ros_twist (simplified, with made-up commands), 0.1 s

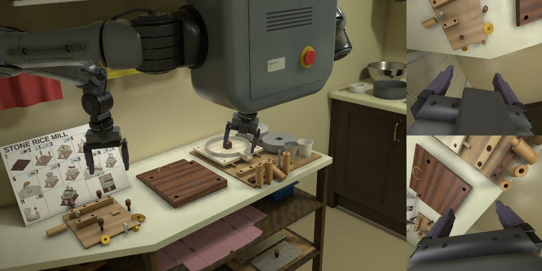R 363 -231 196, 25 11 -96, -68 -69 -25, 94. L 385 265 271, 0 -1 -100, -48 -88 0, 94. Base. Camera -647 611 776, 77 -52 -37, -58 -81 -6

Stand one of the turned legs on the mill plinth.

right_twist: {linear: {x: -0.030, y: -0.197, z: 0.040}, angular: {x: -0.18, y: 0.39, z: -0.27}}
right_gripper: {position: 0.094}
left_twist: {linear: {x: 0.000, y: 0.000, z: 0.000}, angular: {x: 0.00, y: 0.00, z: 0.00}}
left_gripper: {position: 0.094}
cmd_vel: {linear: {x: 0.000, y: 0.000}, angular: {z: 0.00}}
